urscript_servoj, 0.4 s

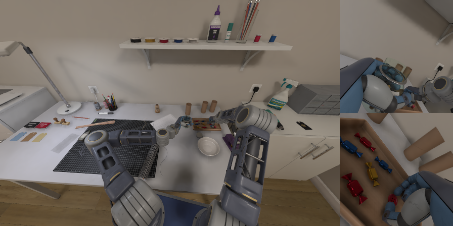R joints 19 58 18 81 -1 8 -25, 861 -175 4, 0 0 -100, 98 21 0, 9, tips 14 23 91, 15 53 92, 5 37 60, -8 34 53. L joints 63 93 85 140 1 -45 -13, 669 -4 196, 35 -92 -16, -94 -34 -6, 19, tips 12 -20 102, 17 -55 103, 4 -48 103, -10 -54 100. Torso joints 438. Camera 145 18 698, 74 16 -65, 21 -98 0
servoj([0.3298, 1.0157, 0.3218, 1.4159, -0.0255, 0.1347, -0.4310]) # right
rq_move(225) # right
set_thumb([0.014, 0.023, 0.091]) # right
set_index([0.015, 0.053, 0.092]) # right
set_middle([0.005, 0.037, 0.060]) # right
set_ring([-0.008, 0.034, 0.053]) # right
servoj([1.0993, 1.6305, 1.4877, 2.4437, 0.0099, -0.7884, -0.2212]) # left
rq_move(195) # left
set_thumb([0.012, -0.020, 0.102]) # left
set_index([0.017, -0.055, 0.103]) # left
set_middle([0.004, -0.048, 0.103]) # left
set_ring([-0.010, -0.054, 0.100]) # left
set_torso([0.438])

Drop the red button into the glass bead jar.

servoj([0.3300, 1.0115, 0.3218, 1.4170, -0.0250, 0.1383, -0.4303]) # right
rq_move(235) # right
set_thumb([0.014, 0.024, 0.090]) # right
set_index([0.015, 0.049, 0.090]) # right
set_middle([0.005, 0.037, 0.059]) # right
set_ring([-0.008, 0.035, 0.051]) # right
servoj([1.0993, 1.6286, 1.4883, 2.4439, 0.0117, -0.7886, -0.2212]) # left
rq_move(243) # left
set_thumb([0.014, -0.054, 0.089]) # left
set_index([0.017, -0.046, 0.101]) # left
set_middle([0.004, -0.030, 0.094]) # left
set_ring([-0.010, -0.045, 0.096]) # left
